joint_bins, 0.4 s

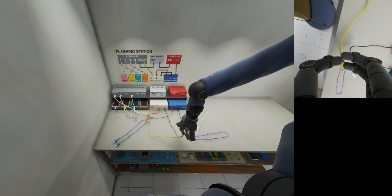R joints 126 50 -146 144 -60 -8 168, 451 -332 139, 0 -7 -100, 100 6 0, 0, tips 0 -13 159, 15 5 160, -15 12 161. Torso joints 755. Base. Camera 140 -21 760, 76 -11 -65, -15 -99 0

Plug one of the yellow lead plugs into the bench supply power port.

128 128 128 127 128 128 127 0 128 128 128 128 128 128 128 128 128 128 128 128 128
